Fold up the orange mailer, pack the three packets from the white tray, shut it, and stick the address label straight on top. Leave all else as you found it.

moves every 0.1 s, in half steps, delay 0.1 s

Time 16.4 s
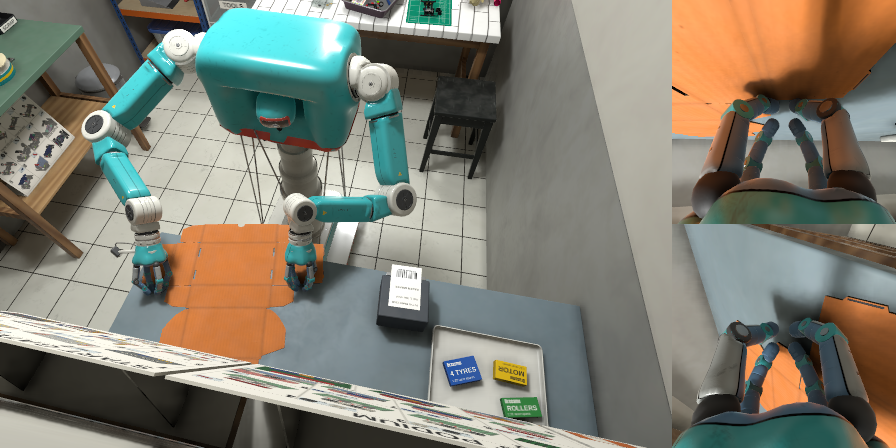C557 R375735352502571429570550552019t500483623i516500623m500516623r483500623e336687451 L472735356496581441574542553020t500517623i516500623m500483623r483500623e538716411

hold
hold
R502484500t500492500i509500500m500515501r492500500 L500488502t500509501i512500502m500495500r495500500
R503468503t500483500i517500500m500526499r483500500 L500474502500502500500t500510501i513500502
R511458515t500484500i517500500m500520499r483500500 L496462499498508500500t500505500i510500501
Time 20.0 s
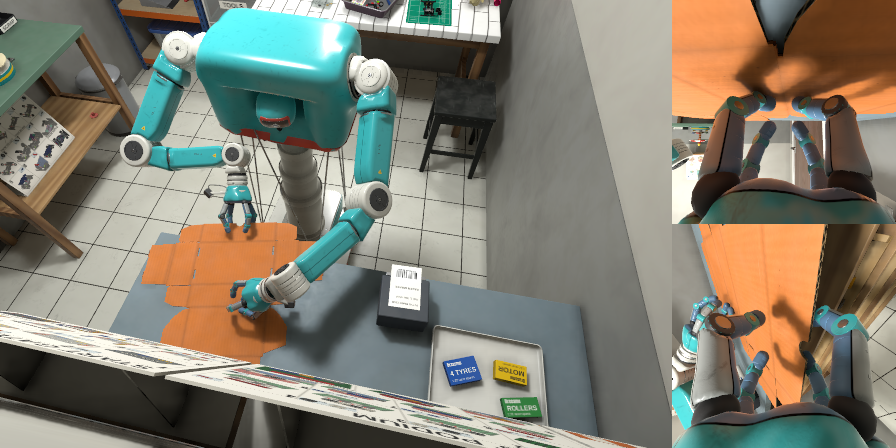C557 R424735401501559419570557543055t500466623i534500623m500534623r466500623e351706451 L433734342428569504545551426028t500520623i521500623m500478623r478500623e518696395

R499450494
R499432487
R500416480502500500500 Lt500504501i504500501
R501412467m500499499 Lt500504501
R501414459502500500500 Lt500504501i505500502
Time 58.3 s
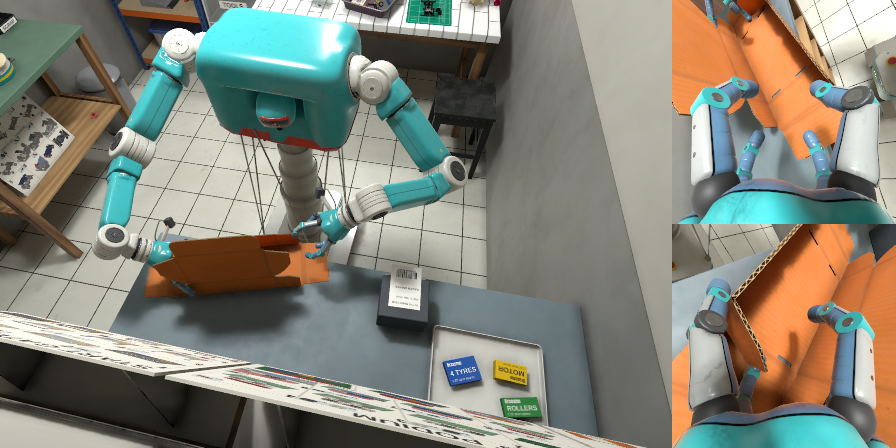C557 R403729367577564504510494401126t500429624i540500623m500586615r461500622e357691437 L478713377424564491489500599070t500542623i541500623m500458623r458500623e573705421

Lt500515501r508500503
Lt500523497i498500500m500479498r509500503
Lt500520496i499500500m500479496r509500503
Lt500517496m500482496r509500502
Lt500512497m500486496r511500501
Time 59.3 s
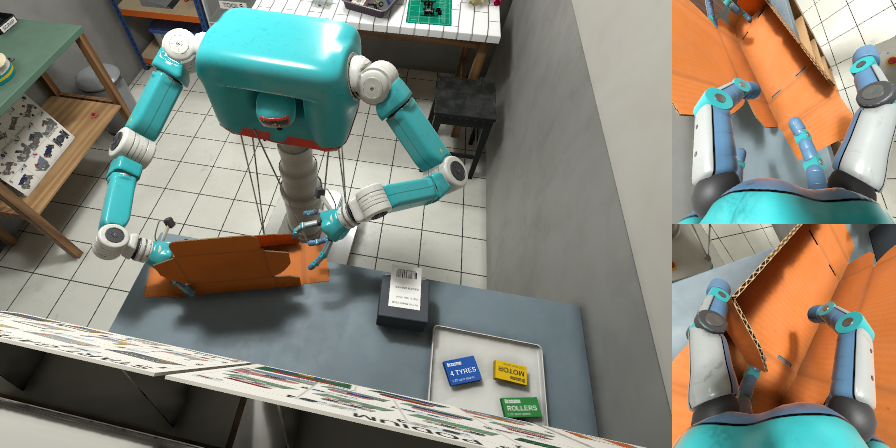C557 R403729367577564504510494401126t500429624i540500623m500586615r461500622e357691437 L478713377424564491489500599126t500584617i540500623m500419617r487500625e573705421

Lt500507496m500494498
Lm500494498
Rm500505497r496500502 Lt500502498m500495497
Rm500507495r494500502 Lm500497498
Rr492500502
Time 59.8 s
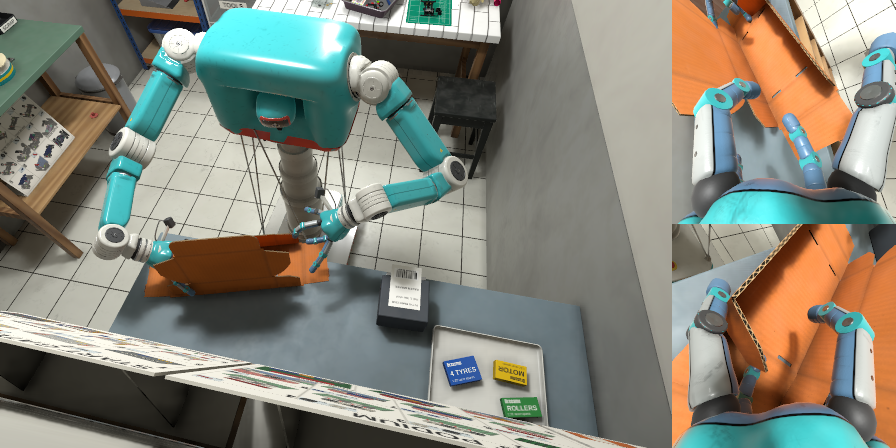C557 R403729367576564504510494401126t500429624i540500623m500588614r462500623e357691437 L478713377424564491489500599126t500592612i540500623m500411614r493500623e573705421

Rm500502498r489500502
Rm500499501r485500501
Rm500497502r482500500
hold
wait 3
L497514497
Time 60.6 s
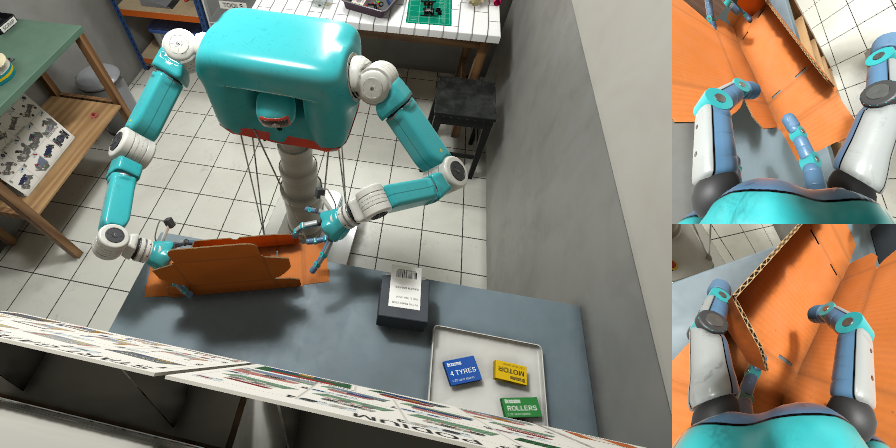C557 R403729367576565504510495401126t500429624i540500623m500591611r462500623e357691437 L478713377424564491489500599126t500592612i540500623m500410613r493500623e573705421

L491528492500502500500
L486540489
L482546488498502500500
L482544490500502500500
L479536491500502500500
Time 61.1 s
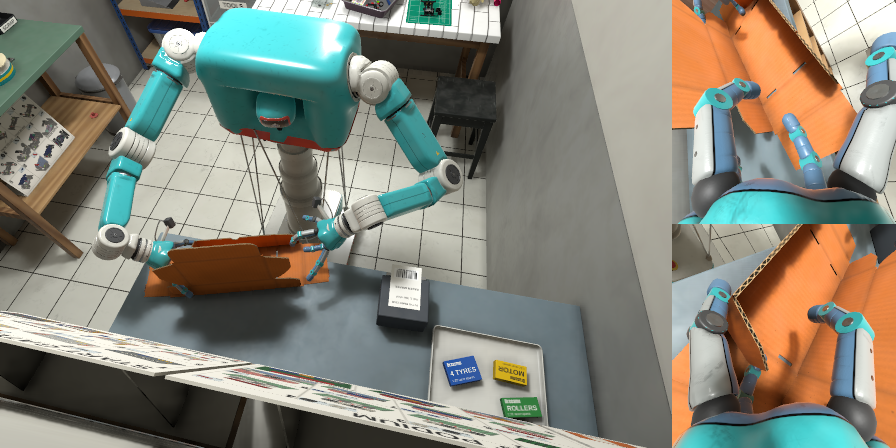C557 R403729367576565504510495401126t500429624i540500623m500591611r462500623e357691437 L475722374424564493490500600126t500592612i540500623m500410613r493500623e568710422

L477526495
L476520497
L480514498
L484510499
L490504498
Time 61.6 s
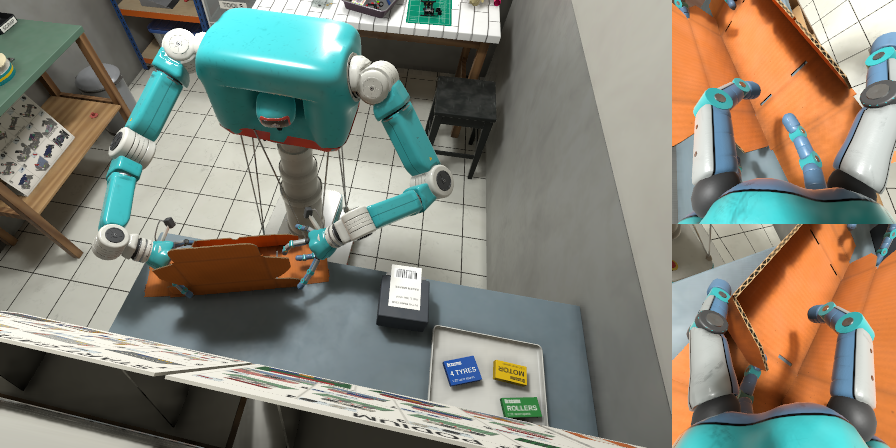C557 R403729367576565504510495401126t500429624i540500623m500591611r462500623e357691437 L469729373424564493491500600126t500592612i540500623m500410613r493500623e564712421

hold
hold
hold
Lt500479511m500511507
Lt500470514m500516509
Lt500472511m500520510
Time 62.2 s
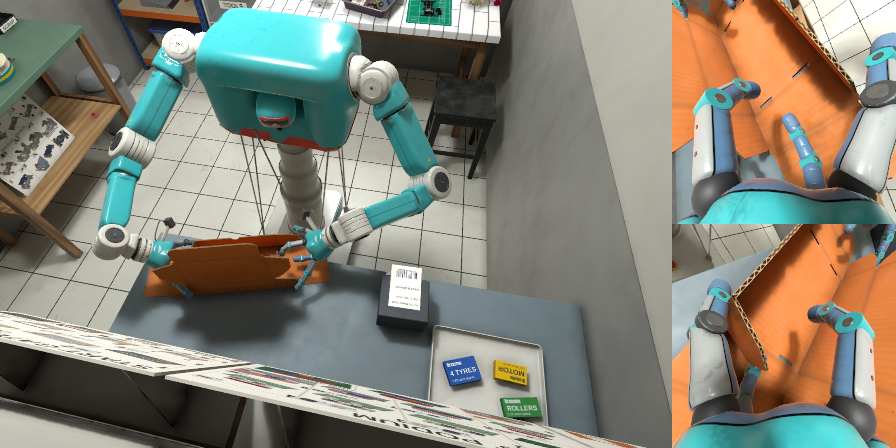C557 R403729367576565504510494401126t500429624i540500623m500591611r462500623e357691437 L468729373424564493491500600126t500576621i540500623m500417618r493500623e563713421

Lt500477505m500520508
Lt500478502m500520507
Lt500476500m500522505
Lt500477498m500522504
Lt500482495m500520502
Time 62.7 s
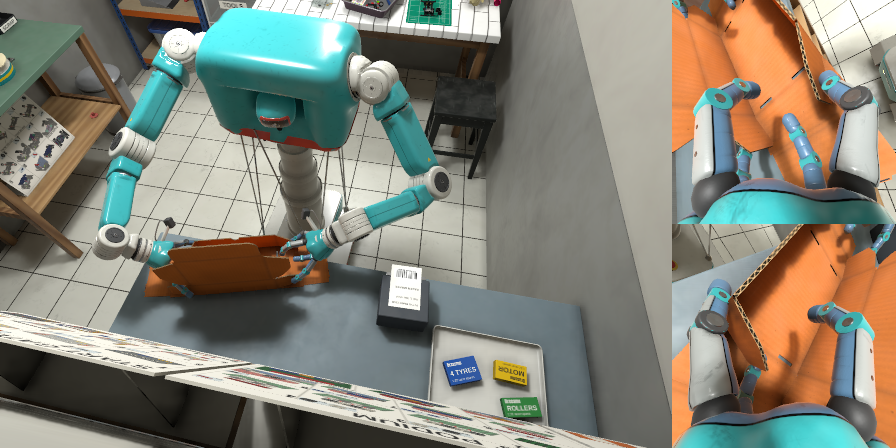C557 R403729367576565504510494401126t500429624i540500623m500591611r462500623e357691437 L468729373424564493491500600092t500546626i540500623m500440626r493500623e563713421

Lt500490494
Lt500498493m500508499
Lt500509496
hold
L500498502
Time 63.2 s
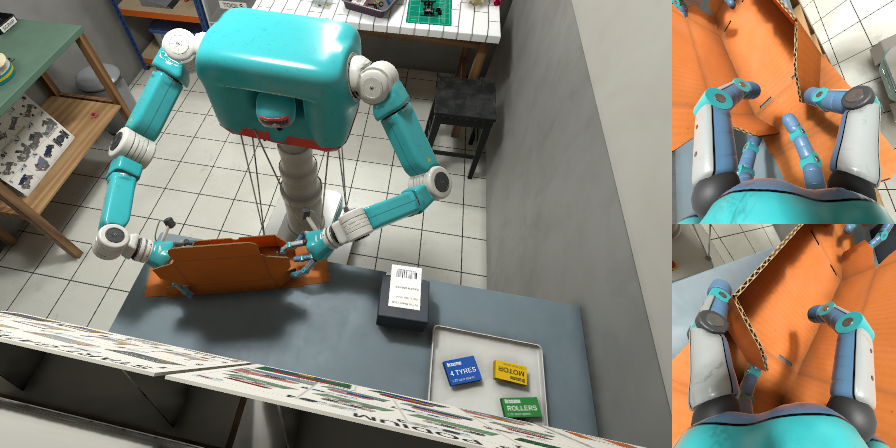C557 R403729367576565504510494401126t500429624i540500623m500591611r462500623e356691437 L468729373424564493491500600072t500539618i540500623m500453627r493500623e563713421

hold
Lt500499507m500504500
L498498500t500491508m500505500
L492498498m500507499
L484498499t500493505m500507499
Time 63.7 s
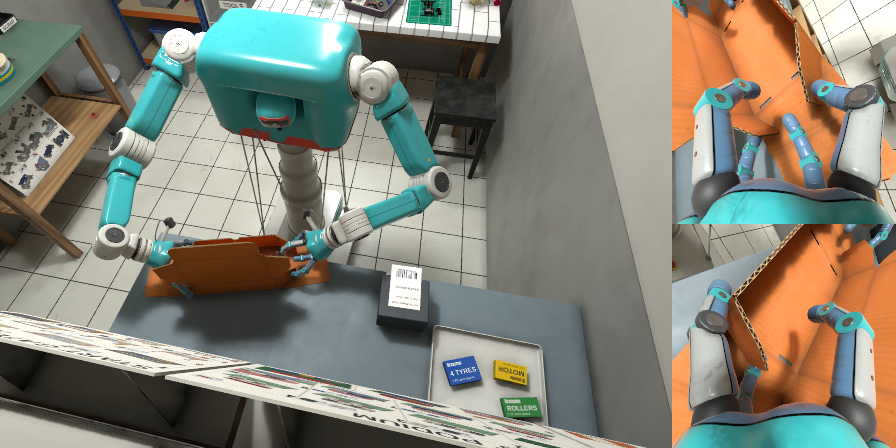C557 R403729367576565504510494401126t500429624i540500623m500591611r462500623e357691437 L468729373424564493491500600072t500540625i540500623m500454627r493500623e563713420

L476498499t500502503
L468496497t500512500
L458494497t500514495
L449494497t500510493
L447494497
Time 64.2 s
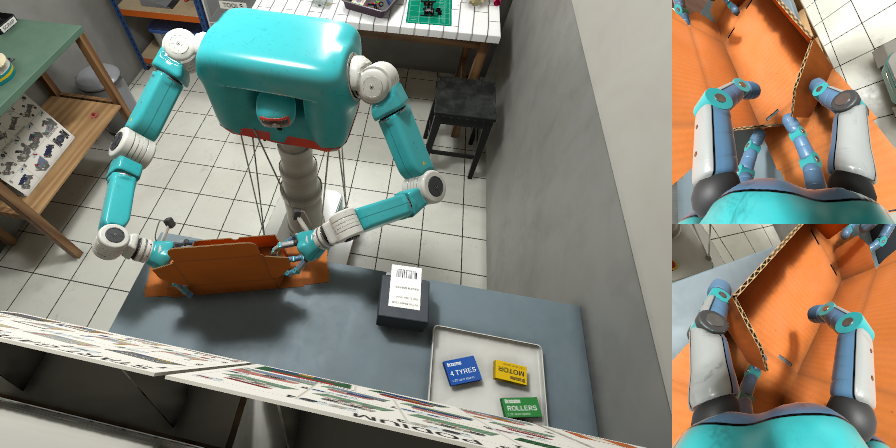C557 R403729367576565504510494401126t500429624i540500623m500591611r462500623e356691437 L460729372424565493491500600073t500547625i540500623m500460626r493500623e556713416

Rr496500500 L446492496t500495498
Rr493500500 L446492496t500490501
Rr490500500 L456494497t500488503
Rr486500500 L470496498t500492504
Rr483500500 L488496499t500499504
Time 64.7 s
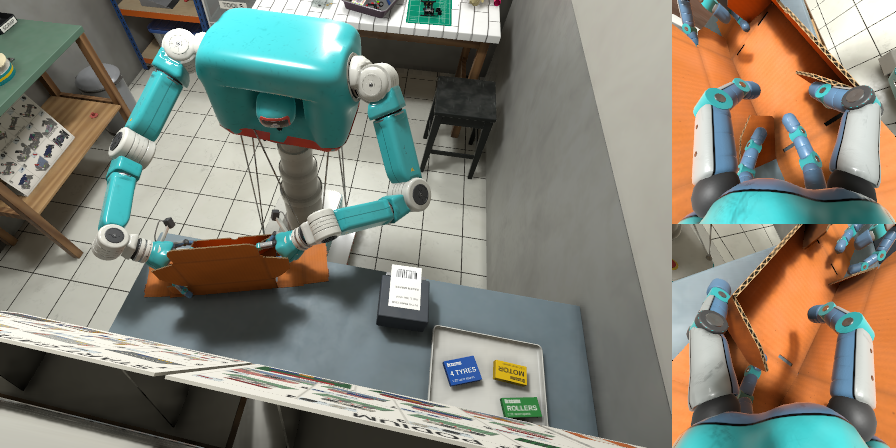C557 R403729367576565504511494401126t500429624i540500623m500591611r462500623e357691437 L447728371424564493491500600062t500537623i540500623m500462626r493500623e546714412

Rr480500499 L508498500t500508502
L528500502
L542500503t500510496
L544500503t500511493
L540500504t500509492
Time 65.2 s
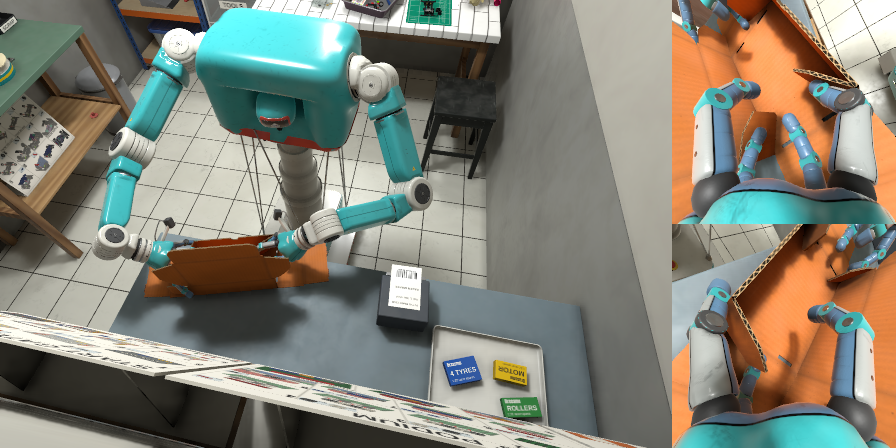C557 R403729367576564504511494401126t500429624i540500623m500591611r461500622e357691437 L453728372424564493491500600069t500544624i540500623m500462626r493500623e552714414

L530498502t500507493
L522500501t500501499
L514498501t500496504
Lt500494506
Lt500494504
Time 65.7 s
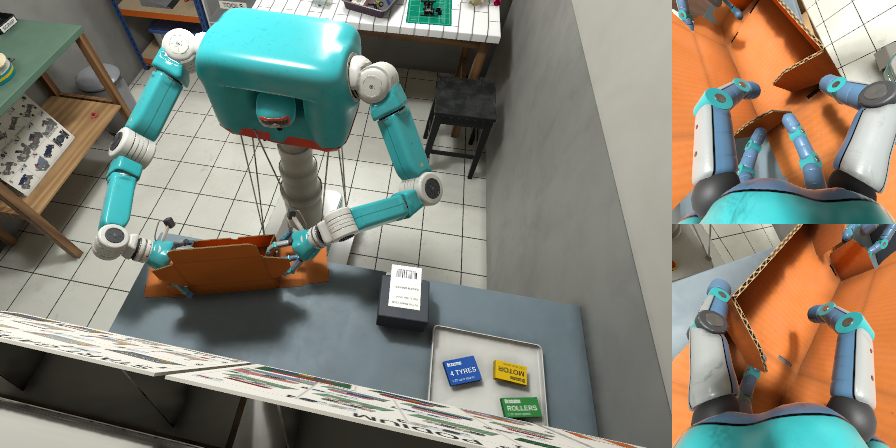C557 R403729367576564504511494401126t500429624i540500623m500591611r461500622e357691437 L460728372424564493491500600075t500549620i540500623m500461626r493500623e557713417

hold
Lt500498501
Rt500490496r495500502
Rt500484492r493500502
Rt500484491r492500502
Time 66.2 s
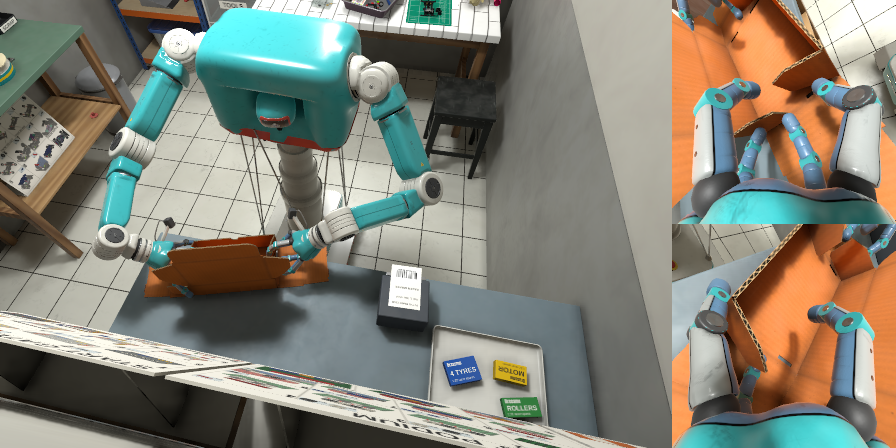C557 R403729367576565504510494401126t500420621i540500623m500591611r462500623e357691437 L460728372424564493491500600070t500545623i540500623m500461626r493500623e557713417

Rt500489492r489500502
Rt500497497r485500501
Rt500508505r482500500
hold
Rt500511507r496500500
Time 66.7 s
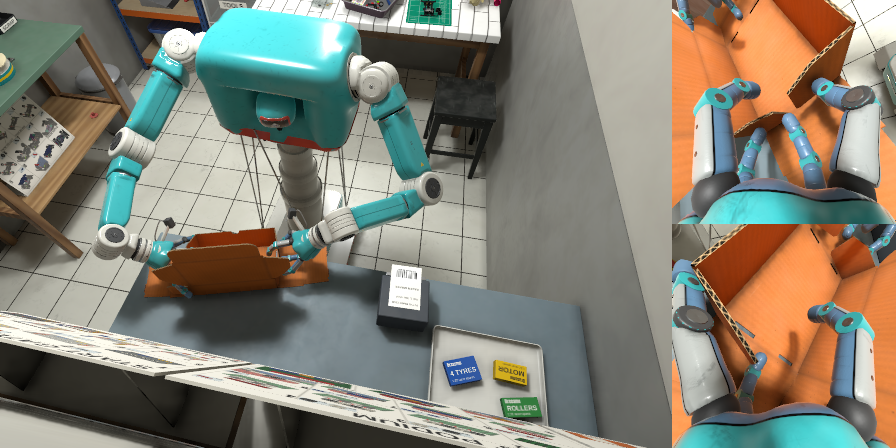C557 R403729367576565504510494401126t500413616i540500623m500591611r462500623e357691437 L459728372424564493491500600070t500545623i540500623m500461626r493500623e557713417

Rt500518510r493500500
Rt500524511r490500500
Rt500526510r486500500
Rt500520506r482500499
Rt500507501r481500499
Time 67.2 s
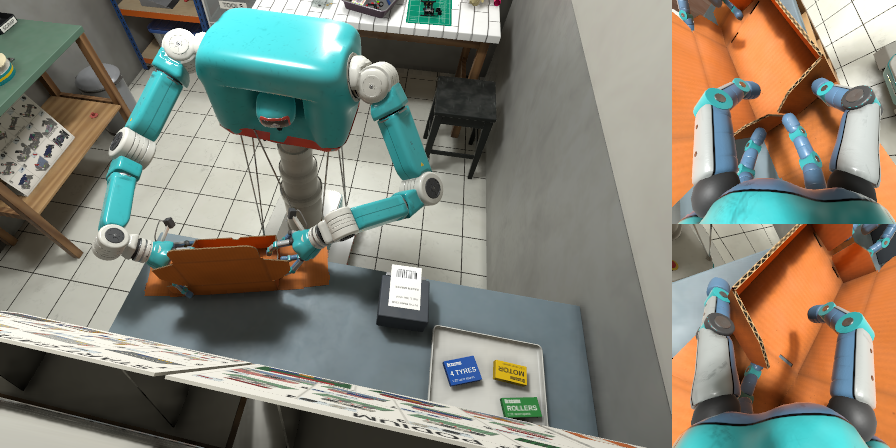C557 R403729367576564505511494401126t500432626i540500623m500591611r462500623e357691437 L460728372424564493491500600070t500544623i540500623m500461626r493500623e557713417

Rt500497497r479500499 Lt500501500
hold
Rt500485494r496500501 L507496497500502498500t500492500i492500500m500515498r490500500
Rt500485493r494500502 L522490494501502496500t500488500i488500500m500519498
Rt500489495r493500502 L536486493501498494500t500488500i488500500m500519498
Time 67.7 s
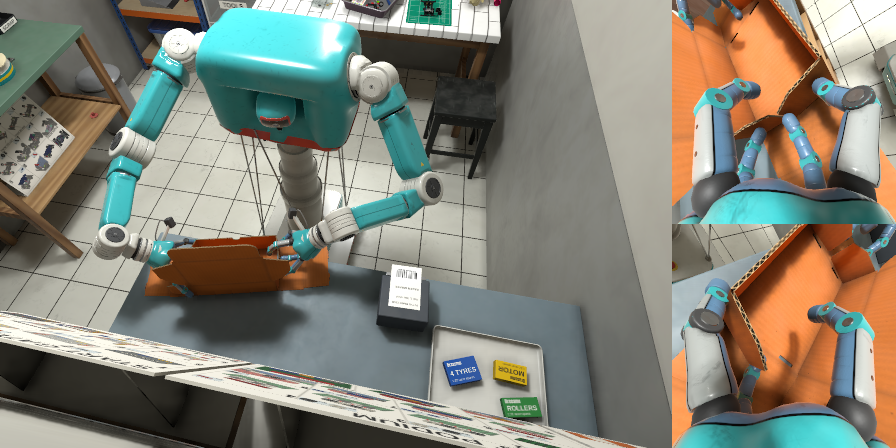C557 R403729367576565504510495401126t500422621i540500623m500591611r462500622e356691437 L461727372424565494492500600061t500541623i537500623m500466625r490500623e558712416

Rt500497499r490500502 L544484495506492493500t500488500i487500500m500509498
Rt500504503r486500501 L547488500513482499500t500488500i487500500m500507499
Rt500509506r483500501 L543498509518468504500t500488500i489500500
L540504515523456509500t500489500i494500500
Rt500509504r494500500 L537506518524450513500t500494500i496500500m500502500
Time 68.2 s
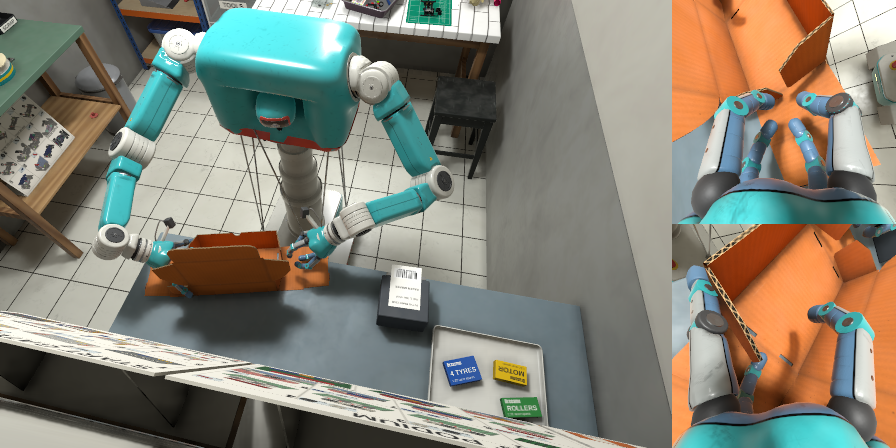C557 R403729367576565504510494401126t500418619i540500623m500591611r462500623e357691437 L472726373426567487474489596027t500523623i519500624m500482623r484500623e567712423

Rt500507502r491500499 L537506518524448513500t500495498i492500497m500508497r506500497
Rt500505501r487500499 L537506520526446514500t500498500i499500500m500501500r499500500
Rt500507501r484500499 L537508520526446514500r499500500
Rt500506502r482500499 L537508520526446512500i503500501
Rt500506503r479500499 L535508520526448512500
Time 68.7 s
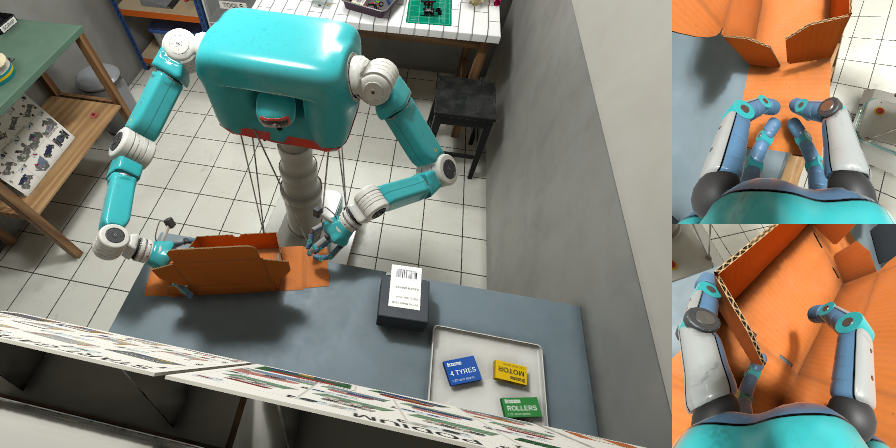C557 R403729367576565504510494401126t500424621i540500623m500591611r462500622e357691437 L483728377430563466435463566019t500517623i516500623m500485623r484500623e572719442

L535510520524448513500e485538570
L535518518517452514500
L537530518512458513500
L535540518503466513500
L530550515496474511500
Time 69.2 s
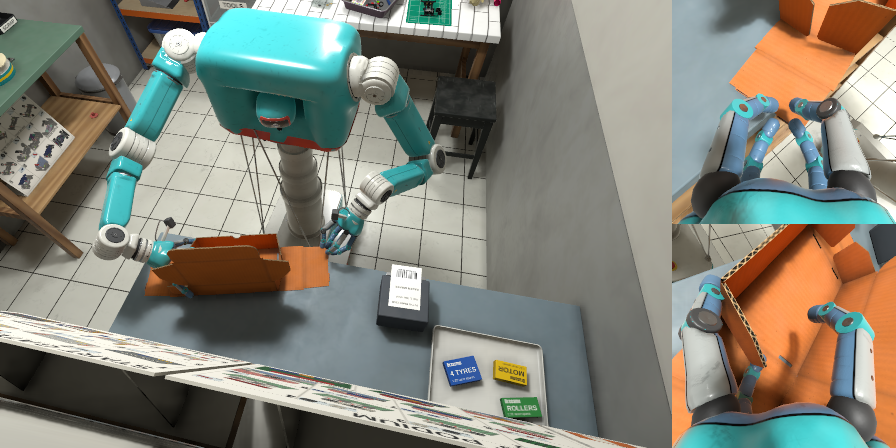C557 R403729367576564504510494401126t500425622i540500623m500591611r461500622e357691437 L494735382442560446421444523019t500517623i517500623m500484623r484500623e568728464

L518554510494482507500
L501550506495490503500
L487542503498496502500
L476530499500498502500
L470516498
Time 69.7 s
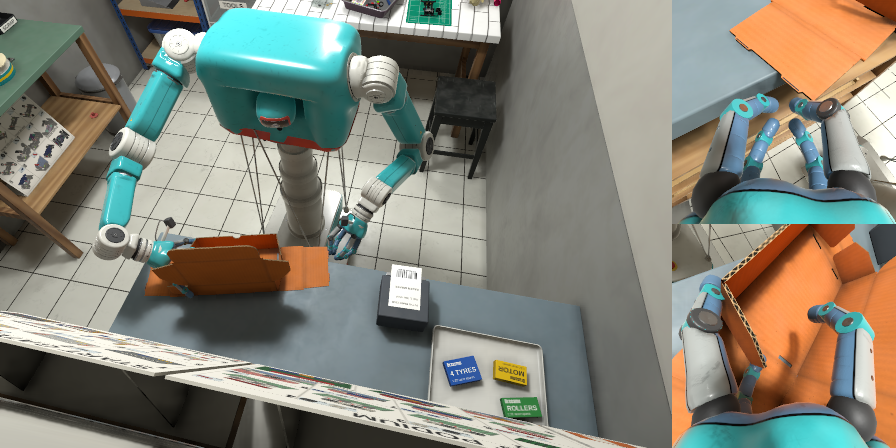C557 R403729367576564504510494401126t500425622i540500623m500591611r461500622e357691437 L495746384445556438421441518019t500517623i517500623m500484623r483500623e561731477

L470504498
L478500499
hold
hold
L498498500
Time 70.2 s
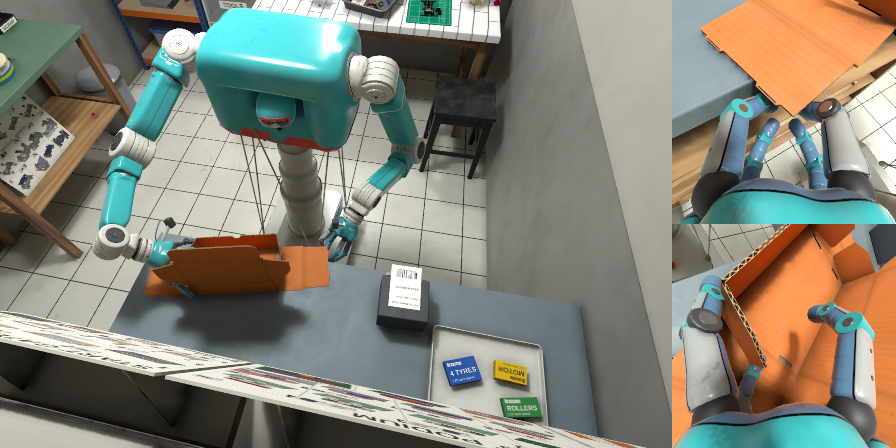C557 R403729367576564504510494401126t500425622i540500623m500591611r461500622e357691437 L489748383445556438421441518019t500517623i517500623m500484623r483500623e557733476

hold
L500496500498500500500t500507500i507500500m500492500r493500500
L500490500495500503500t500516500i515500500m500484500r484500500
L500478500495500505500t500523500i523500500m500477500r477500500
L502460500t500528499i527500500m500473500r473500500e510496492
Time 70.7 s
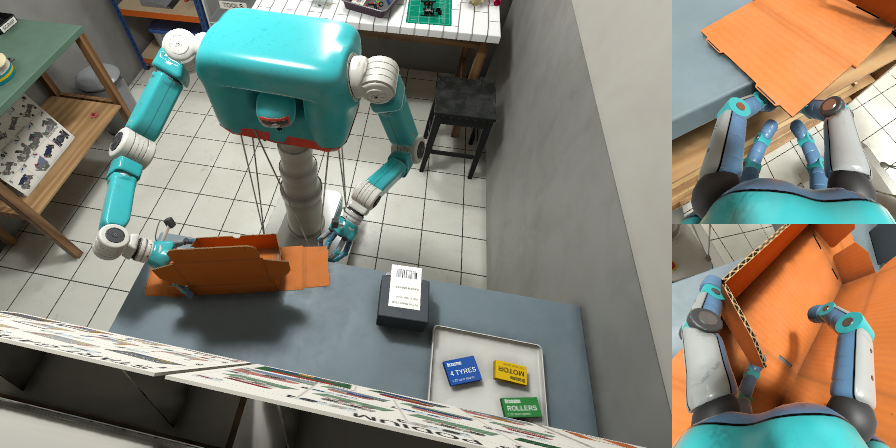C557 R403729367576564504510494401126t500425622i540500623m500591611r461500622e357691437 L489745383444553437422440519045t500530624i528500624m500472623r472500623e557733476

L500448502t500525498
L492438498t500519498i517500500
L487438493500508502500t500513498i508500500
L485442484497524503500i502500500
Rt500497499r498500501 L482444478495536505500t500504499
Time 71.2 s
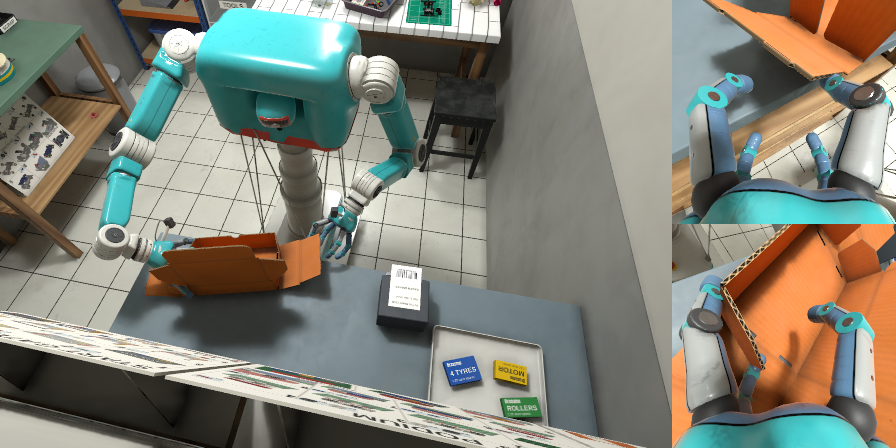C557 R403729367577564504510494401126t500425622i540500623m500592611r461500622e357691437 L487732383440552439424440523089t500555622i549500624m500452623r452500623e560732466

Rt500495499r496500502 L475444474497540503500t500501500
Rt500497500r495500503 L467446472500542502500t500499500
Rt500504503r492500503 L459452473502542500500t500497501
Rr489500502 L453456473502540500500t500497501
Rt500505503r484500501 L448462475500538498500t500497501
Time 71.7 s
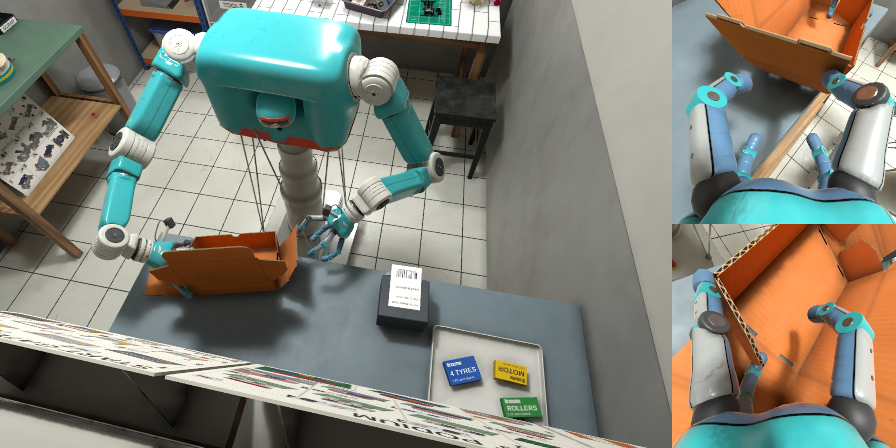C557 R403729367576565504510494401126t500421621i540500623m500592611r463500624e356691437 L478718376421550466439439551088t500554622i549500624m500452623r452500623e566722438

Rt500504501r482500499 L448472477501536496500t500497501
L446482476501534494500
L449488479503528488500t500498501
L456496484502520482500
L463502490503512478500
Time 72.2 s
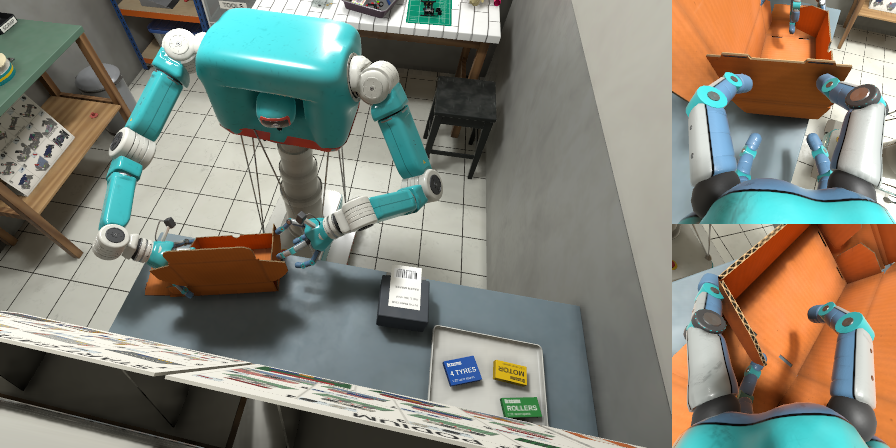C557 R403729367576565504510494401126t500424622i540500623m500592611r462500623e357691437 L464713371418557492453442567084t500549623i549500624m500452623r452500623e555714416

L468506495501504476500t500499500
L472510498502500474500
L476514499502500472500
L480514500502500472500t500499500
Rt500498500r496500501 L484516501502498472500
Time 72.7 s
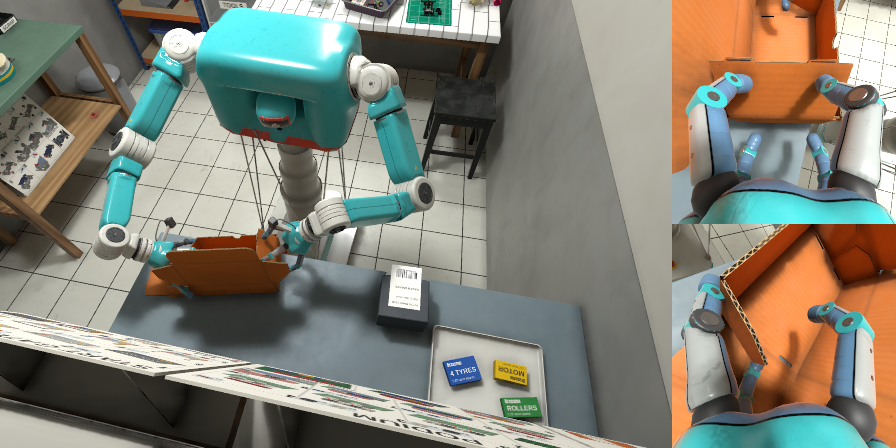C557 R403729367576565504510494401126t500424622i540500623m500592611r461500623e357691437 L457717370434575496443453568083t500549623i549500624m500452623r452500623e546707405

Rt500496499r493500501 L488514499501498478500
Rr491500501 Lt500501500i499500499
Rt500498499r487500501
Rt500501500r483500500 L500500500500500498500
Rt500502501r480500500
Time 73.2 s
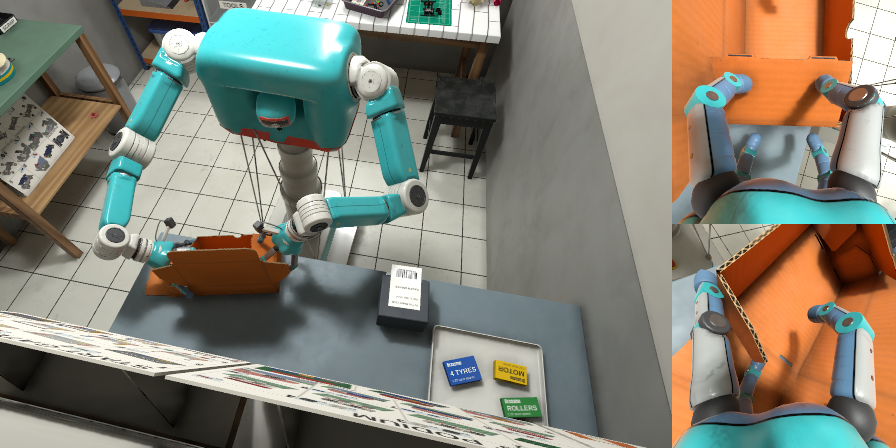C557 R403729367576565504510494401126t500420620i540500623m500592611r462500623e357691437 L455719369444583496437460567084t500549623i548500623m500452623r452500623e543704403

Lt500499500i501500500
hold
Rt500495497m500493507r497500500
Rt500492495m500493506r496500500
Rt500491494r494500500
Rt500499499r493500500 Li500500501
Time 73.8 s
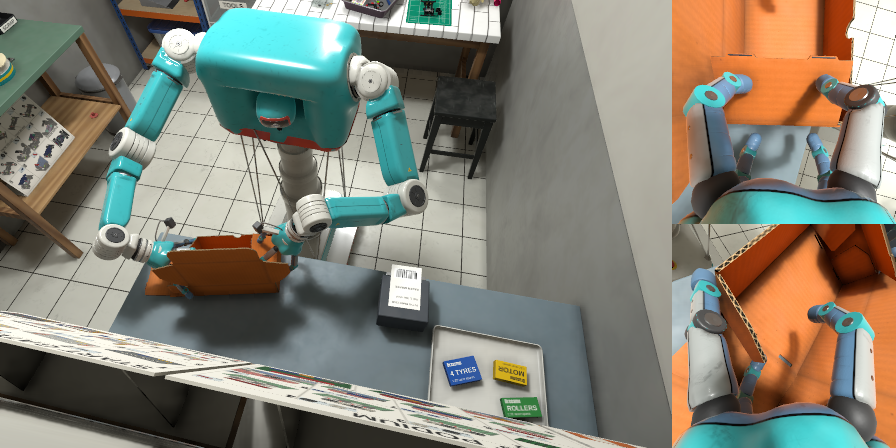C557 R403729367576564503510494401126t500415618i540500623m500593611r462500623e356691437 L455719369444583497437460567084t500549623i549500623m500452623r452500623e543704402

Rt500503502r491500500 Lt500499500
Rr489500501
hold
L500500500
hold
hold
